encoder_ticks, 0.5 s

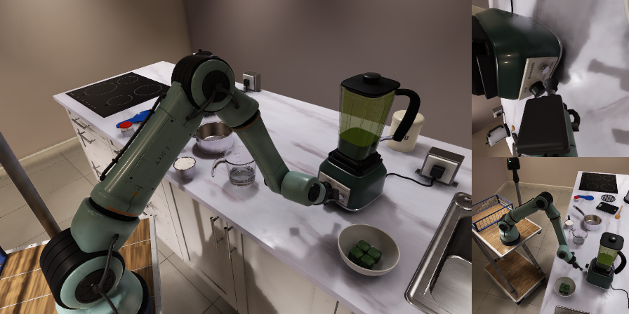R joints -27 46 -11 112 -10 -29 70, 913 87 72, 73 25 -64, -31 -71 -63, 40. Camera 472 -465 711, 20 79 -58, 96 -29 -7
1740,2577,1920,3320,1936,1723,2850,40

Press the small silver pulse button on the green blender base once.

1753,2627,1930,3243,1930,1747,2856,40
